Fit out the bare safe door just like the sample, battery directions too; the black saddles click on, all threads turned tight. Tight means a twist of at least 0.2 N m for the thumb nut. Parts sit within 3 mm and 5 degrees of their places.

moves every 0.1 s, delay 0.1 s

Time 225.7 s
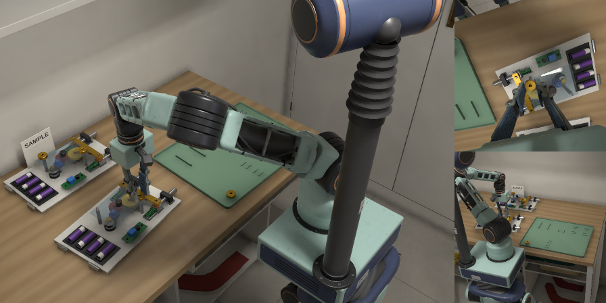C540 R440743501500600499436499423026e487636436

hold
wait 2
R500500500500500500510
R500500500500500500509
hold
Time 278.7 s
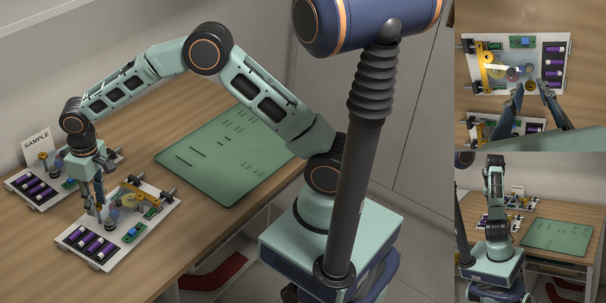C540 R414744492499600500467500406035e490629489

hold
hold
hold
hold
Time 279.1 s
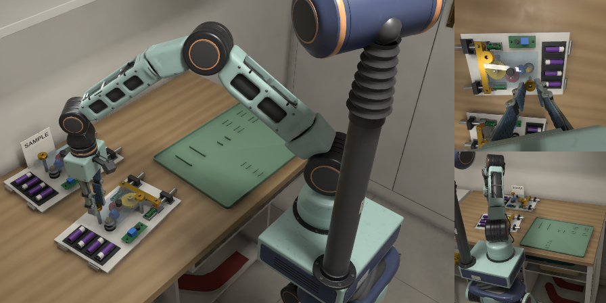C540 R414744492499600500467500406026e490629488

R500500500500504500500
R500500500500523500500e498498490
R500500500500544500500
R500500501500554500500
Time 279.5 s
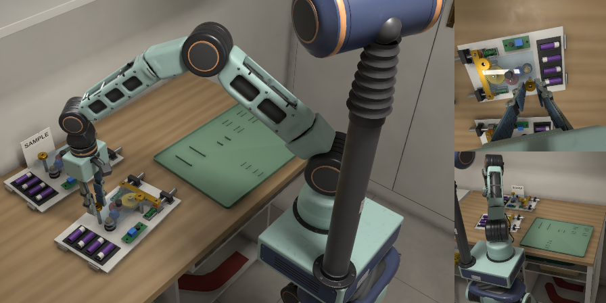C540 R414744492499600499437499422026e489629485

R500500501500556500500
R500500501500556500500
R500500501500555500500
R500500501500556500500e496500481
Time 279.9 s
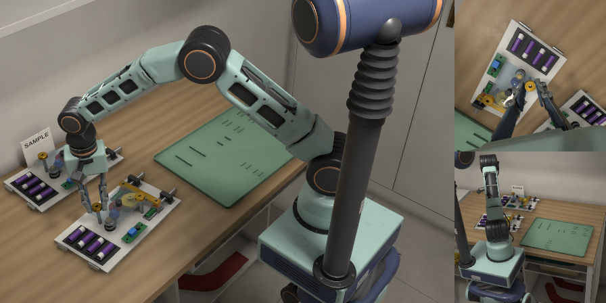C540 R414744492499600499400499497025e488628479

R500499501501554500500
R500499501501556500500
R501499501500556500500
R501499501500556500500
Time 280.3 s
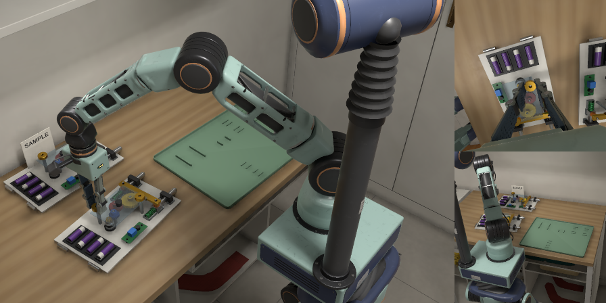C540 R414744491499600499430500572025e487629471

R501499501500556499500
R501499501500556499500e495505481
R501499501501555500500
R501499501501556500500
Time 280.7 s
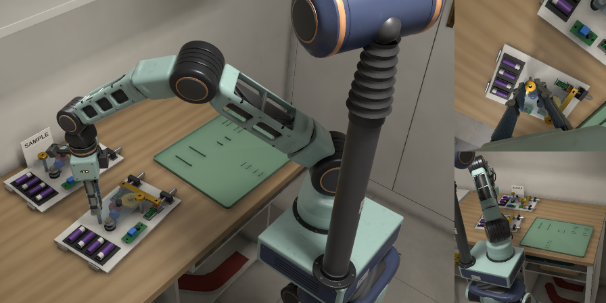C540 R414744491499600499509501600025e485630464

R501499501500555500500
R501498502500555500500
R501498502500555500500
R501498502500556500500e496509483
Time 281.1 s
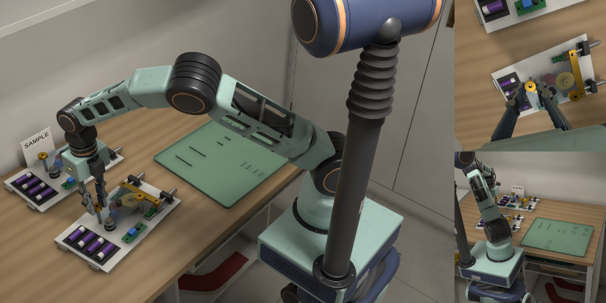C540 R414744491499600499580501560025e484632458

R501498501500556500500
R501498501501555500500
R501498502501554499500
R500498502500555500500
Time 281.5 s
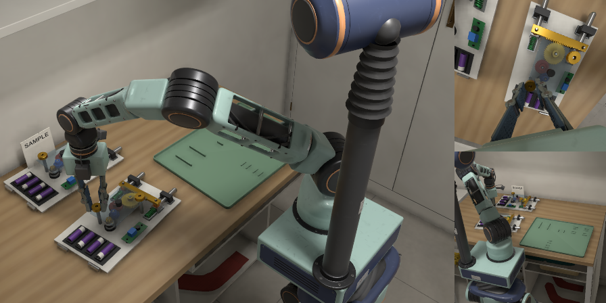C540 R414744491499600499598500480025e482637451

R500498502500555500500
R500498502501545500500
R500497502501536500500e497508488
R500497502501527500500
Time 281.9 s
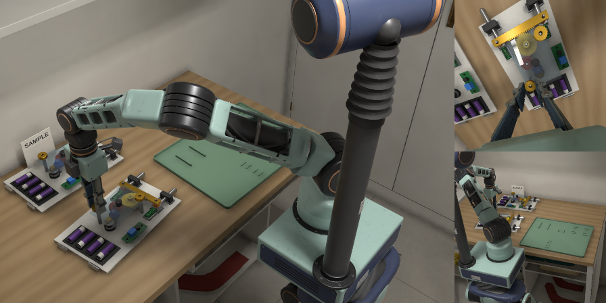C540 R414744491499600499562499421025e481640446

R500497502501519500500
R500497502501516500500
R500497502501516500500
R500497502500515500500
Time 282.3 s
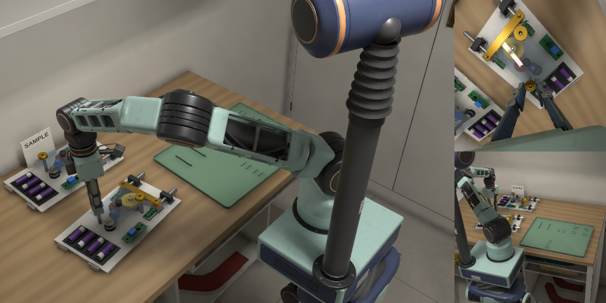C540 R414744491500600499538499408025e480642444

R500497502500516500500
R500497502501516500500
R500497502501515500500
R500497502500512501500
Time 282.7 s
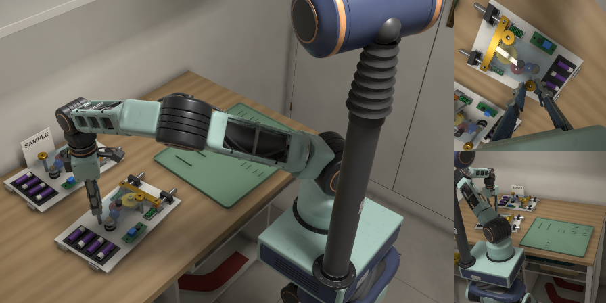C540 R414744491500600499516499401026e480643443

R500500500500499500500
hold
hold
hold
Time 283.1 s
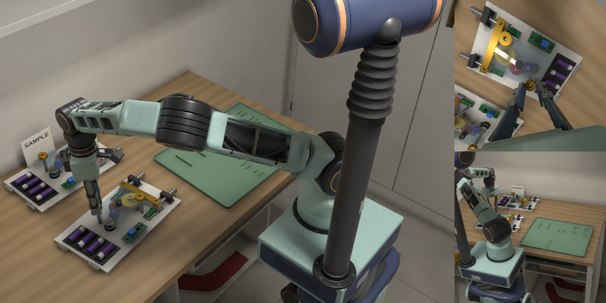C540 R414744491500600499516499401025e480643443

hold
R501500500500500500540
R501500500500500500540
R501500500500500500540
R500500500500500500540
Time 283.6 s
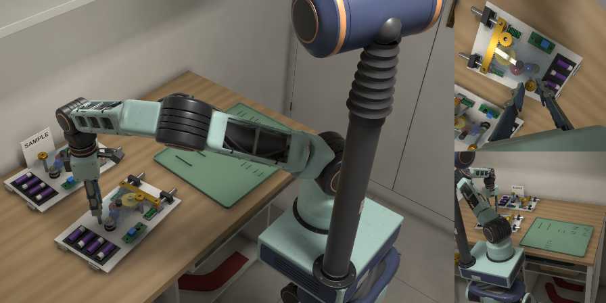C540 R414744491500600499516499401043e480643443

R500500500500500500537
hold
hold
hold
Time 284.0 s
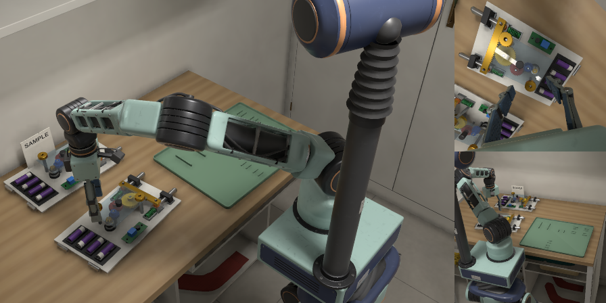C540 R414744491500600499516499401080e480643443

hold
R500493500500499500500
R501483500
R516474499500486500500
R537471497499468500500
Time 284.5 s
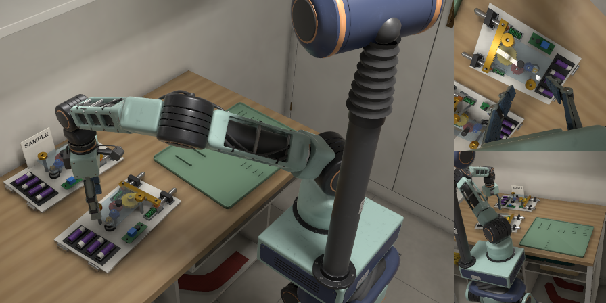C540 R415739491500600500520500402080e484637443

R551474495499458500500
R556480495500453499500e543454500
R557486495500451499500e545458505
R557489495500451499500
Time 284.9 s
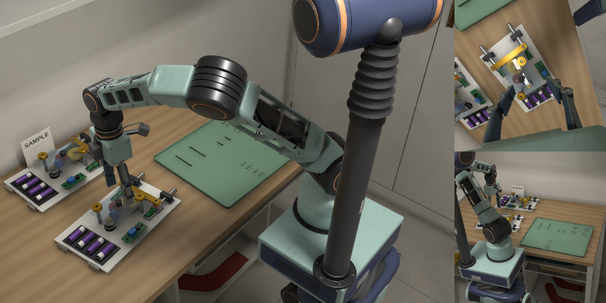C540 R437729490499600499575500434080e503617444

R548494496500459499500
R535500497500470499500
R519502498500483498500
R507501499
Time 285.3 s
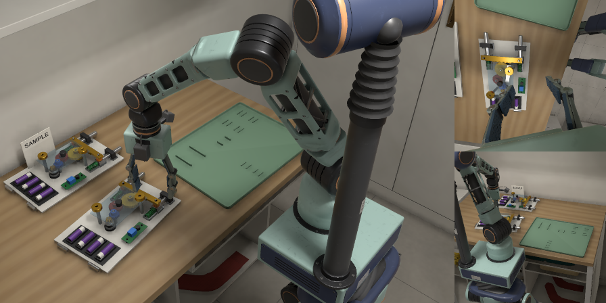C540 R455727488499600499598501483080e516607449

hold
hold
hold
hold
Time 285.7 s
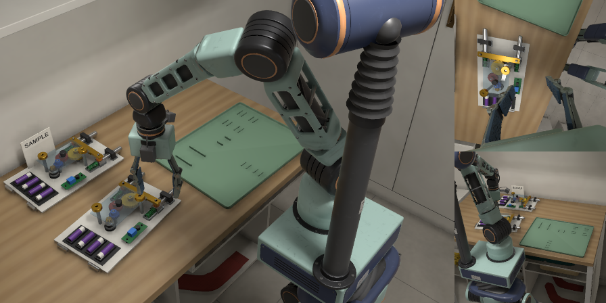C540 R456727488500600499599500485080e516607449

hold
hold
hold
hold
